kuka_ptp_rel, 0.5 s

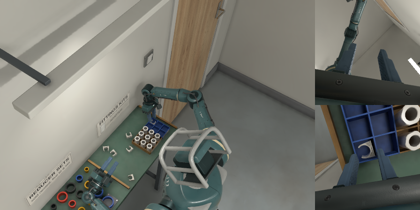R joints 88 50 -110 61 -73 85 8, 490 -408 55, -27 9 -96, 2 100 9, 35. L joints 15 4 -5 89 -67 81 -140, 445 30 200, -1 -94 34, 47 29 83, 42. Torso joints 474. Base. Camera -111 683 1764, 29 -55 -78, -83 -55 8

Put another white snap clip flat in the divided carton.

R: PTP_REL {A1 6.47, A2 -1.29, A3 -1.71, A4 10.56, A5 -1.43, A6 -2.95, A7 24.14}
R: GRIP(42.9)
L: PTP_REL {A1 0.03, A2 -0.04, A3 -0.03, A4 -0.22, A5 -0.03, A6 0.04, A7 -0.15}
